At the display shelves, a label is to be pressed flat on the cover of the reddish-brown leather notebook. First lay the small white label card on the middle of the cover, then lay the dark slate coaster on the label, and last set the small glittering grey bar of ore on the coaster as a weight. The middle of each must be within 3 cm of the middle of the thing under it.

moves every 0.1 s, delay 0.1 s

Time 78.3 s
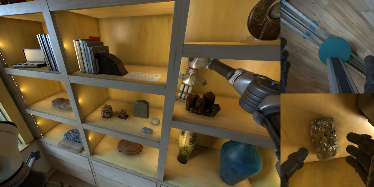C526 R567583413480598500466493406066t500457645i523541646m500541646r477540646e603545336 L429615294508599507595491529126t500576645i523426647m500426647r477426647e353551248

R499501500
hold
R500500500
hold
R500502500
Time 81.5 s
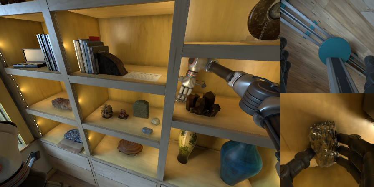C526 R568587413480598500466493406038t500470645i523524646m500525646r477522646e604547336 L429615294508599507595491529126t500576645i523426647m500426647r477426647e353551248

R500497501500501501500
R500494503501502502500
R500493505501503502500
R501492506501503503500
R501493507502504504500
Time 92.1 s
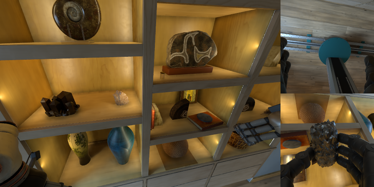C526 R607584340461579548412485454037t500471645i523524646m500526646r477523646e657571241 L429615294508599507595491529126t500576645i523426647m500426647r477426647e353551248

R508517537501505498500
R508517537501505498500
R507517538501505499500
R507517539501505499500
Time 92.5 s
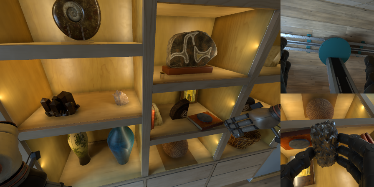C526 R610593357466579550409486460037t500471645i523524646m500525646r477523646e658569253 L429615294508599507595491529126t500576645i523426647m500426647r477426647e353551248

R507517539500504498500
R506515539500504498500
R505514539501505498500
R505513540501505498500
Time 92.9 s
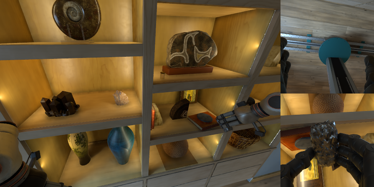C526 R613601375470580552407488466037t500471645i523524646m500526646r477523646e657565266 L429615294508599507595491529126t500576645i523426647m500426647r477426647e353551248

R504513540500505498500
R504513540500505498500
R504512540500504498500
R503511537500504498500
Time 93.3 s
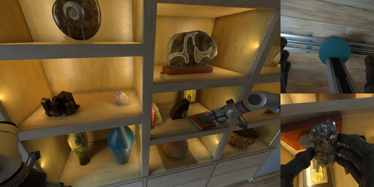C526 R615608393476581554404490472037t500471645i523524646m500525646r477523646e653563282 L429615294508599507595491529126t500576645i523426647m500426647r477426647e353551248

R502510532500504498500
R502508527501503498500
R502506522501502499500
R501505516500502499500
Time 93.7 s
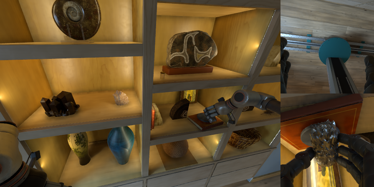C526 R617614408480581555403492477037t500471645i523524646m500526646r477523646e648563295 L429615294508599507595491529126t500576645i523426647m500426647r477426647e353551248

R501503513500502499500e493497513 Le500501500
R501503510e494497510
R500502508501501499500
R500503505
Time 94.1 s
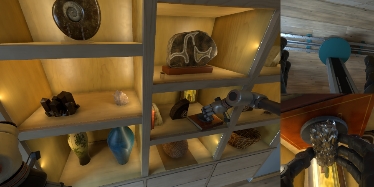C526 R617617415482582555402492479037t500471645i523524646m500526646r477523646e644563301 L429615294508599507595491529126t500576645i523426647m500426647r477426647e353551248

R500503504
R500504502t500516495i500482494m500491498r500493498
R501506502t500510497i500489498m500494500r500493499
R502507503t500507498m500495500r500493499
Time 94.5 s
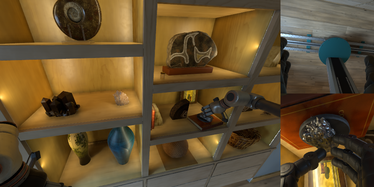C526 R617618417483581556402493480004t500491638i523516644m500512642r477513643e643563304 L429615294508599508595490529126t500576645i523426647m500426647r477426647e353552249

R502508504t500504500m500497501r500496500
R502508503t500498502i500494499m500500501r500501501
Rt500493504i500496500m500502501r500504502
Rt500495504i500494500m500500501r500502502
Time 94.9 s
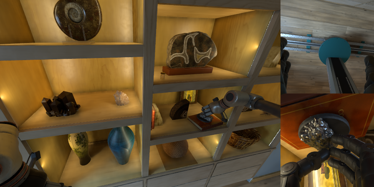C526 R617618418483581556402493480000t500495638i523515644m500510644r477507643e643564305 L429615294508599508595490529126t500576645i523426647m500426647r477426647e353552249

hold
R502509503t500495504i500495500
R502505502t500489505i500501500m500505501r500505501
R503500500499500500500t500479506i500511501m500515502r500516502
R503495497t500472506i500516501m500521502r500522502
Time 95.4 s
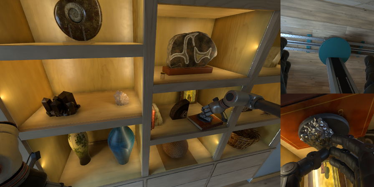C526 R617618418483581556402493480000t500494639i523515646m500511645r477510645e643563305 L429615294508599508595490529126t500576645i523426647m500426647r477426647e353552249

R503491493t500475504i500516501m500518501r500518501
R503485488t500483502r500511500
R503482482t500493501i500505500
R505483475t500498500
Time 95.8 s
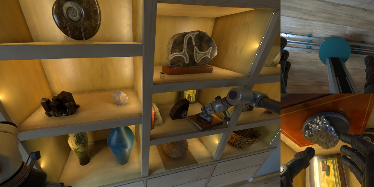C526 R618614414483582555402493480047t500467645i523531647m500532647r477531647e645562301 L429615294508599507595491529126t500576645i523426647m500426647r477426647e353551248

R507485468
R508489461
R509490457
R509492455
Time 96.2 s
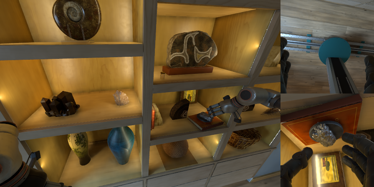C526 R621607400483582555402493480050t500465645i523533647m500533647r477533647e651563287 L429615294508599507595490529126t500576645i523426647m500426647r477426647e353551248

R509494455e511509457
R508497461e507510463
R506498471e505507472
R503499485e502503485
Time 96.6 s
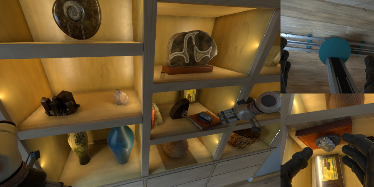C526 R625604382483581556402493480050t500465645i523533647m500533647r477533647e657565270 L429615294508599507595490529126t500576645i523426647m500426647r477426647e353551248

hold
hold
hold
hold
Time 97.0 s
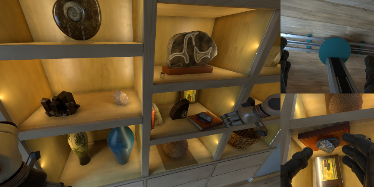C526 R626604378483582555402493480050t500465645i523533647m500533647r477533647e657567266 L429615294508599507595491529126t500576645i523426647m500426647r477426647e353551248

hold
hold
hold
hold
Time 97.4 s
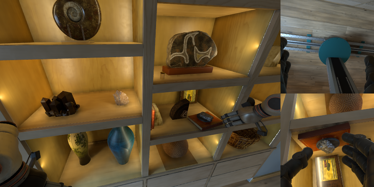C526 R626604378483582555402493480050t500465645i523533647m500533647r477533647e657567266 L429615294508599507595491529126t500576645i523426647m500426647r477426647e353551248

hold
hold
hold
hold
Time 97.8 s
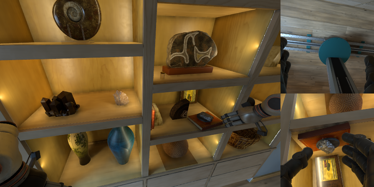C526 R626604378483582555402493480050t500465645i523533647m500533647r477533647e657567266 L429615294508599507595491529126t500576645i523426647m500426647r477426647e353551248

hold
hold
hold
hold
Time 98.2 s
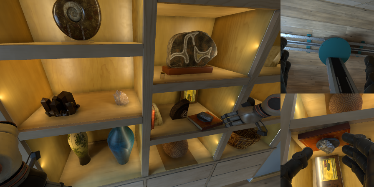C526 R626604378483582555402493480050t500465645i523533647m500533647r477533647e657567266 L429615294508599507595491529126t500576645i523426647m500426647r477426647e353551248

done
